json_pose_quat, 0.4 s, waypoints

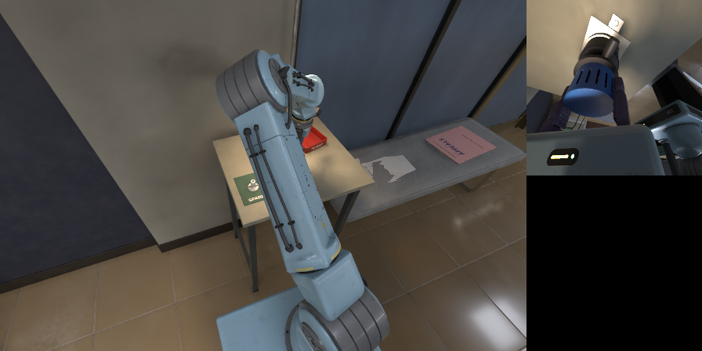R 564 -170 129, 0 0 -100, -73 -68 0, 56. Base. Camera 14 158 681, 62 -23 -75, -35 -94 0
{"arm": {"position": [0.564, -0.170, 0.129], "rotation": [0.000, 0.918, -0.398, 0.001], "gripper": 0.056}, "base": [0.000, 0.000, 0.000]}

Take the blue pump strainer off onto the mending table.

{"arm": {"position": [0.578, -0.178, 0.129], "rotation": [0.001, 0.993, -0.118, 0.001], "gripper": 0.046}}
